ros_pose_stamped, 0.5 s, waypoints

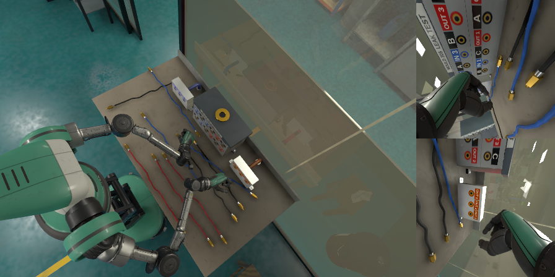R 572 -330 182, 29 -76 -58, 93 37 -2, 5, tips 15 32 124, 15 62 125, 6 44 74, -10 40 66, -22 39 59. L 557 68 91, -8 80 -60, -100 -9 0, 6, tips 15 -31 125, 15 -62 126, 6 -44 74, -10 -40 66, -21 -39 60. Base. Camera 296 -366 1354, 28 25 -93, 81 -57 9
right_pose: {position: {x: 0.5718, y: -0.3304, z: 0.1823}, orientation: {x: 0.495, y: 0.740, z: -0.262, w: 0.373}}
right_gripper: {position: 0.0054}
right_thumb: {thumb_x: 0.0147, thumb_y: 0.0322, thumb_z: 0.1243}
right_index: {index_x: 0.0154, index_y: 0.0615, index_z: 0.1248}
right_middle: {middle_x: 0.0064, middle_y: 0.0437, middle_z: 0.0741}
right_ring: {ring_x: -0.0098, ring_y: 0.0402, ring_z: 0.0658}
right_little: {little_x: -0.0217, little_y: 0.0392, little_z: 0.0591}
left_pose: {position: {x: 0.5574, y: 0.0685, z: 0.0909}, orientation: {x: -0.661, y: 0.601, z: 0.333, w: 0.301}}
left_gripper: {position: 0.0064}
left_thumb: {thumb_x: 0.0147, thumb_y: -0.0314, thumb_z: 0.1247}
left_index: {index_x: 0.0154, index_y: -0.0617, index_z: 0.1256}
left_middle: {middle_x: 0.0063, middle_y: -0.0440, middle_z: 0.0745}
left_ring: {ring_x: -0.0098, ring_y: -0.0404, ring_z: 0.0662}
left_little: {little_x: -0.0214, little_y: -0.0387, little_z: 0.0599}
base: {forward: 0.0000, left: 0.0000, turn_left: 0.000}

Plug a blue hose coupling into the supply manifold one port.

right_pose: {position: {x: 0.5728, y: -0.3337, z: 0.1652}, orientation: {x: 0.495, y: 0.740, z: -0.263, w: 0.373}}
right_gripper: {position: 0.0064}
right_thumb: {thumb_x: 0.0147, thumb_y: 0.0316, thumb_z: 0.1244}
right_index: {index_x: 0.0152, index_y: 0.0625, index_z: 0.1250}
right_middle: {middle_x: 0.0066, middle_y: 0.0436, middle_z: 0.0732}
right_ring: {ring_x: -0.0099, ring_y: 0.0400, ring_z: 0.0654}
right_little: {little_x: -0.0208, little_y: 0.0392, little_z: 0.0583}
left_pose: {position: {x: 0.5594, y: 0.0692, z: 0.0626}, orientation: {x: -0.660, y: 0.602, z: 0.331, w: 0.303}}
left_gripper: {position: 0.0062}
left_index: {index_x: 0.0149, index_y: -0.0624, index_z: 0.1253}
left_middle: {middle_x: 0.0063, middle_y: -0.0438, middle_z: 0.0746}
left_ring: {ring_x: -0.0099, ring_y: -0.0398, ring_z: 0.0656}
left_little: {little_x: -0.0207, little_y: -0.0393, little_z: 0.0594}
base: {forward: 0.0000, left: -0.0006, turn_left: 0.000}
